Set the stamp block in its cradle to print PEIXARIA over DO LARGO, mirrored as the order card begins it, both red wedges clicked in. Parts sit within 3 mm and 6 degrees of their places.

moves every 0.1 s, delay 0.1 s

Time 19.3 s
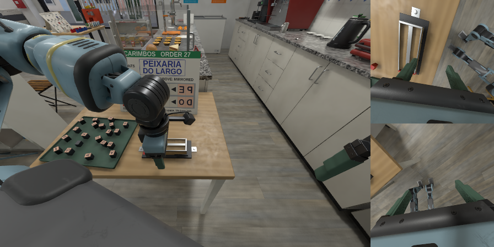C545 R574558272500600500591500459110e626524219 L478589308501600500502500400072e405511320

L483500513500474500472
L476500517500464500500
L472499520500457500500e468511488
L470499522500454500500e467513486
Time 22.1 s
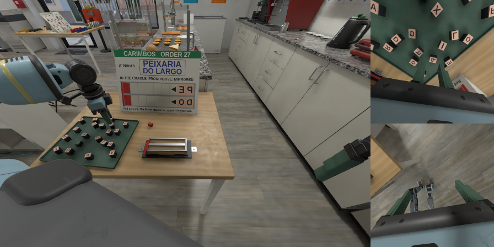C545 R574558272500600500591500459110e626524220 L411597356500600500459500591030e365534295

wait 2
L500506501
L500512501
L499515501
L500515500
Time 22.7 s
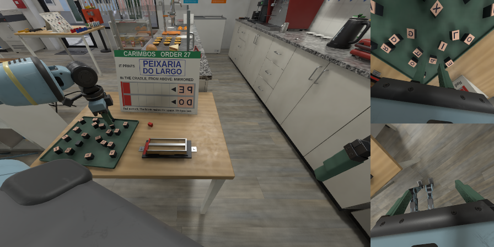C545 R574558272500600500591500459110e626524220 L411600356500600500459500591030e365534295

L500513500
L500509500
L500505500
L500502500500500500483
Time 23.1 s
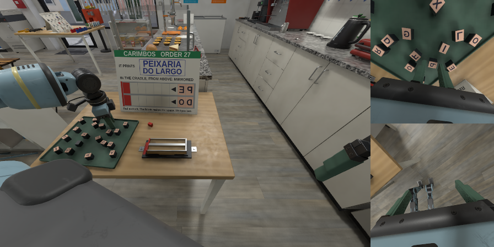C545 R574558272500600500591500459110e626524220 L411605356500600500459500591030e366535296

hold
hold
hold
hold
L500497500
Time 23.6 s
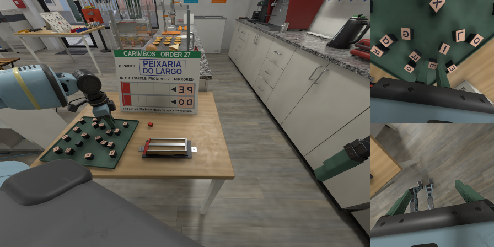C545 R574558272500600500591500459110e626524220 L411605356500600500459500591019e366535296

L500494500
L500485500
L500476500
L501468499500501500500
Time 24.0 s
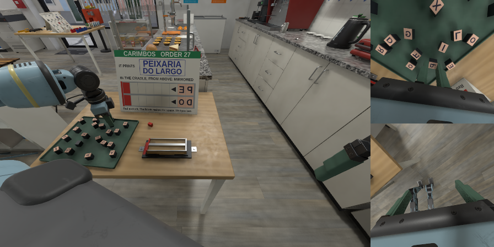C545 R574558272500600500591500459110e626524219 L411601356500600500459500591019e365534296

L502466499500504500500
L508470497500511500500
L516478495500520500500
L525488492500531501500
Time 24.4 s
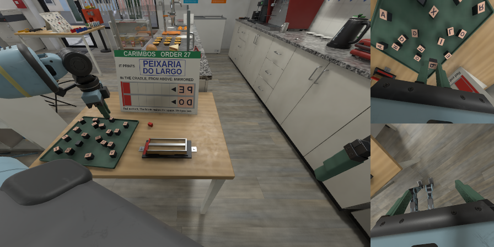C545 R574558272500600500591500459110e626524220 L414587355500600500474500597019e366531295

L532495490500539501500
L536499488499544500500e512490513
L536500488499546500500
L536501488500546500500
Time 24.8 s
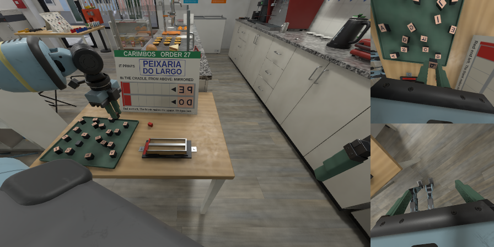C545 R574558273500600500591500459110e626524220 L429585350500600500536500593019e371526301

L537500488500546500500
L537500488500546500500
L537500488499546500500
L536500488499546500500e522490516
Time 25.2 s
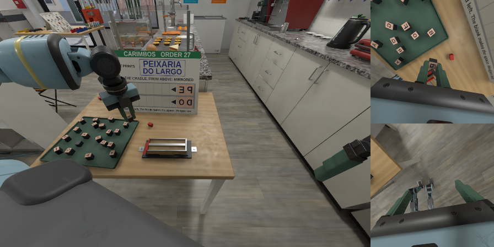C545 R574558273500600500591500459110e626524220 L443585346500600500582500557019e377522305

L536500488500546500500e524492516
L537500488500546500500e524491515
L537500489500547500500e526491515
L537500489500547500500e527493515
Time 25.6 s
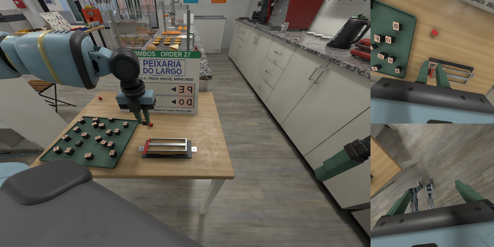C545 R574558272500600500591500459110e626524220 L458585341499600500600501492019e387517312

L536500488499546500500e528494514
L536500488499546500500e528495513
L536501488500546500500e531497513
L537500488500546500500e531498512
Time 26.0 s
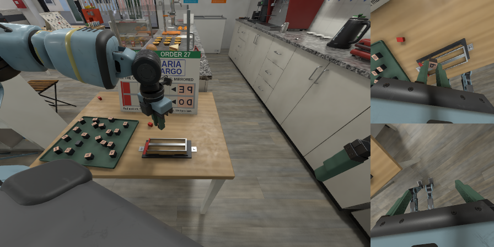C545 R574558272500600500591500459110e626524220 L476585335500600500566500425019e403514320

L536500489500545500500e531499511
L532500490500541500500e528500509
L527500491500535499500
L518503494500523500500
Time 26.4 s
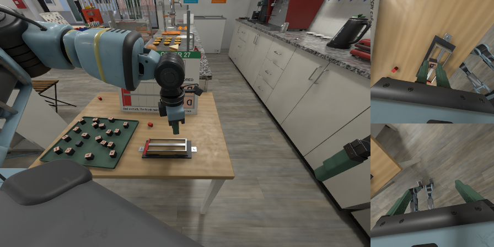C545 R574558273500600500591500459110e626524220 L490585331500600500511500401019e415514324

L510505497500513500500
L504510499
L501514500
L500513500
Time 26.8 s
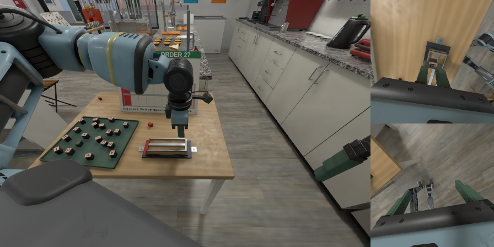C545 R574558273500600500591500459110e626524220 L492589330500600500499500400019e418515325

L499508500500500500500
L500504500
L500501500
hold
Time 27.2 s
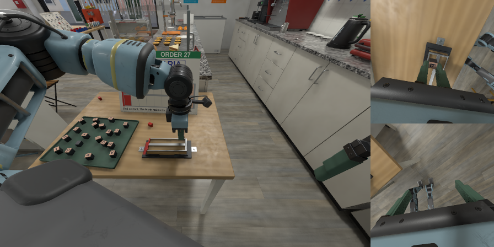C545 R574558273500600500591500459110e626524220 L492592330500600500499500400019e419516325

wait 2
L500501500
L500503501
L500505501
L500505500
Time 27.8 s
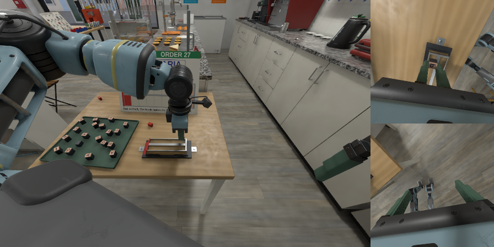C545 R574558273500600500591500459110e626524220 L492593330500600500499500400019e419517325

L500505500
L500505500
L501505500
L501505500
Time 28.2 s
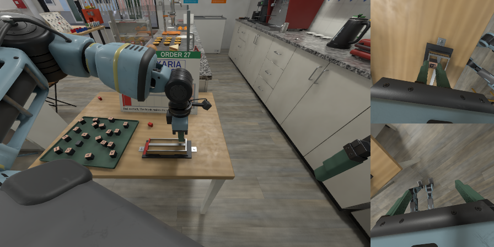C545 R574558273500600500591500459110e626524220 L493595330500600500499500400019e419517326

L500504500
L500502500
L500502500
L501503500
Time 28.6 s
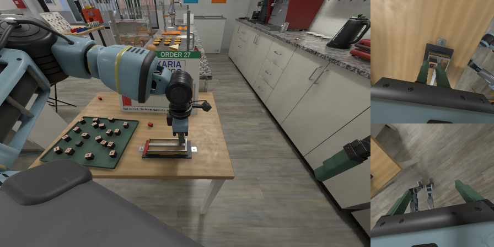C545 R574558273500600500591500459110e626524220 L493596330500600500500500400019e420518326

L501505500
L502505500
L502505500
L501505500
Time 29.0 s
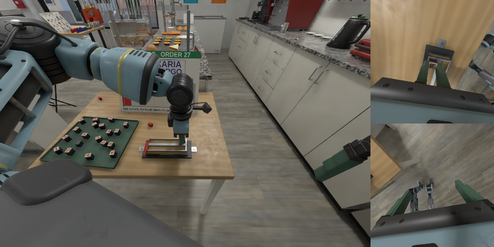C545 R574558273500600500591500459110e626524220 L493598330500600500499500400019e420519326

hold
hold
L500501500500500500510
L500501500500500500506
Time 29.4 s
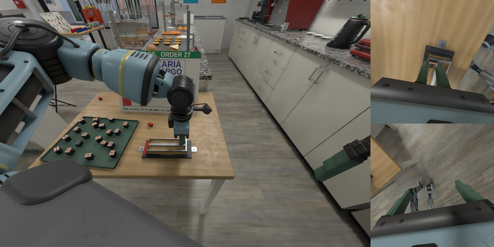C545 R574558273500600500591500459110e626524220 L493599330500600500499500400019e421519326

hold
hold
hold
L500497500
L500494500e498502500
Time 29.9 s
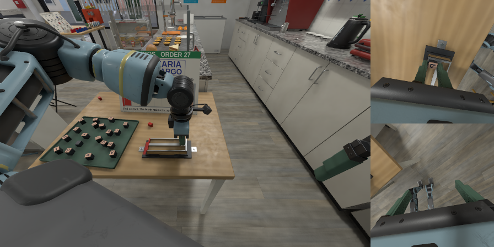C545 R574558273500600500591500459110e626524220 L493599330500600500499500400025e421519326

L500488500e497499499
L499485500
L499487501
L495493502500498500500
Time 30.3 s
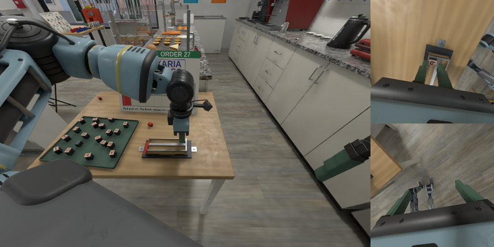C545 R574558272500600500591500459110e626524219 L493594330500600500500500400025e420518326

L484498506500493500500
L473500511500488500505
L460500516500483500500
L449500520500478500500
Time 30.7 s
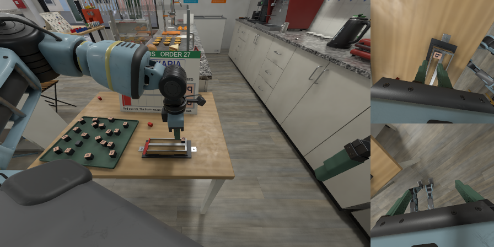C545 R574558272500600500591500459110e625524220 L487593333500600500509500400025e413517324

L442500524500474500500e447511482
L439500525500473500500
L438500525500473500500
L438499525500473500500
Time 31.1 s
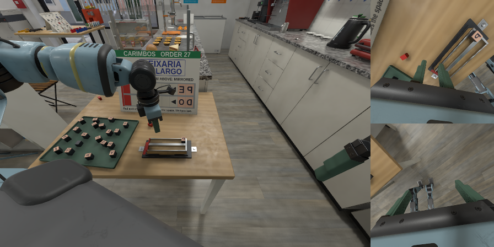C545 R574558272500600500591500459110e626524219 L460593344500600500548500412030e388522314

L438500525500473500500
L437500525500473501500e467518476
L438500525500473501500
L439500525500473500500
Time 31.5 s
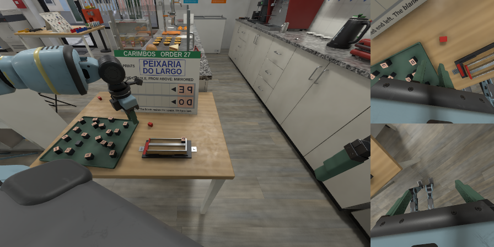C545 R574558273500600500591500459110e626524220 L433593354500600500579500438030e373529304

L443500523500475500500
L449500520500478501500
L462500516500483501500
L474501511501489501500
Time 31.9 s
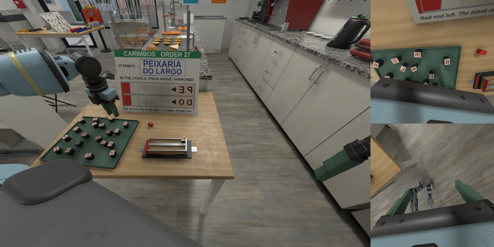C545 R574558272500600500591500459110e626524220 L410593363501600499595499470030e368532299

L486506506501494501500
L494510503
L499510501500499500500
L501506501
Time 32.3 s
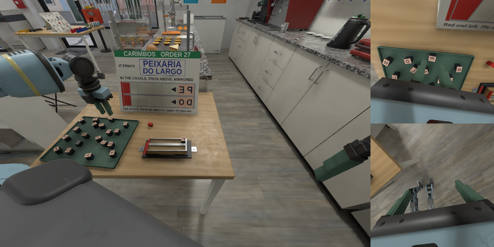C545 R574558272500600500591500459110e626524220 L404596365500600500597500477030e368533298

L501503500
hold
hold
hold
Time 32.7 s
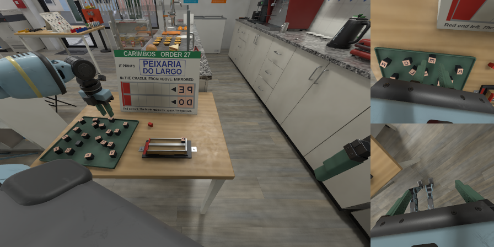C545 R574558273500600500591500459110e626524220 L404597366500600500597500478030e368533299

hold
L499506500
L499512499
L499516499
L499515500
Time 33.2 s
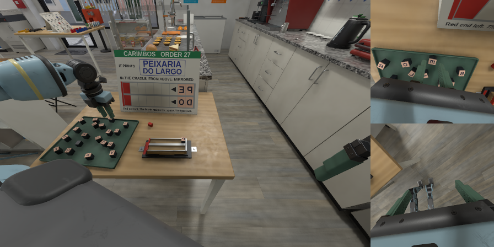C545 R574558272500600500591500459110e626524220 L404601365500600500597500478030e368534299

L500512501
L500509500
L500505500
L500502500500500500483
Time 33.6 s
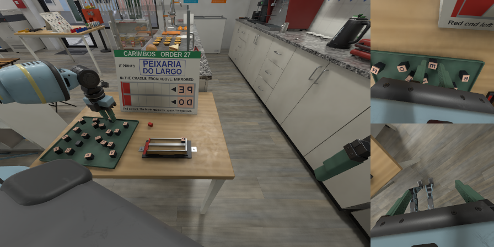C545 R574558272500600500591500459110e626524220 L404605365500600500597500478030e368535299

hold
hold
hold
L500499500
L500498500500500500493
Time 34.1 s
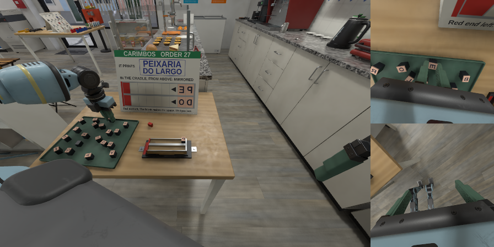C545 R574558272500600500591500459110e626524220 L404605365500600500597500478019e368535299

L500495500500500500504
L500487500
L500478500
L500472499
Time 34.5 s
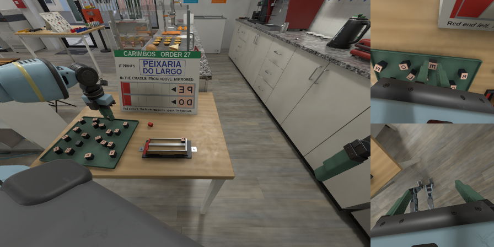C545 R574558272500600500591500459110e626524219 L404602365500600500597500478019e368534299

L502471499
L507476497500503500500
L515483494500507500500e502499503
L528491488500513500500
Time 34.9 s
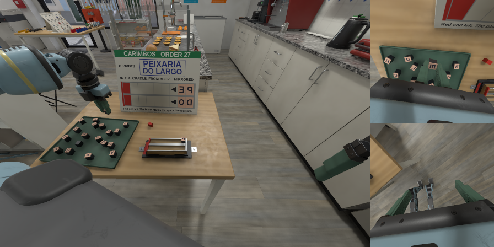C545 R574558272500600500591500459110e626524220 L406591364500600500597500475019e367532298

L540498483499519500500
L551500479500524500500
L557500476500526500500
L560500474500528500500
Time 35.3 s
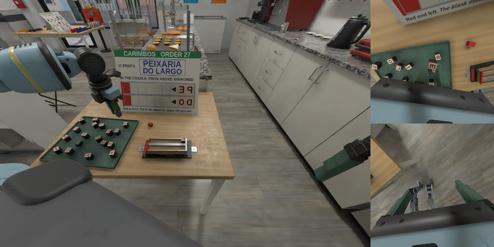C545 R574558272500600500591500459110e626524220 L424589357500600500585500447019e370530301

L561501474499528500500e526486522
L561501474499528500500e531486524
L562500474500528500500e537485525
L562499474500528499500e540486524
